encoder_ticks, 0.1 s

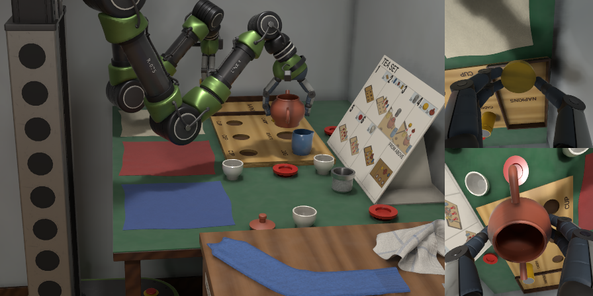R joints -30 19 114 -25 -100 -152, 527 -15 147, 0 -1 -100, -99 17 0, 85, tips 0 -50 145, 12 52 146, -12 51 147. L joints 26 -4 138 -32 -105 -143, 350 414 112, 0 -1 -100, 18 98 -1, 47, tips 0 32 145, 12 -33 146, -12 -31 146. Torso joints 521. Base. Camera 159 -1870 763, 10 93 -36, 100 -10 2
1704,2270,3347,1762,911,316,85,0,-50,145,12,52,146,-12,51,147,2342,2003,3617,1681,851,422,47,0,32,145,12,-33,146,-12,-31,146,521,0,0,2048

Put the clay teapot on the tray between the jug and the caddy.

1651,2322,3259,1774,946,332,70,0,-27,143,12,30,145,-12,31,146,2343,2003,3617,1681,851,422,32,0,19,142,12,-20,144,-12,-21,145,521,0,0,2048
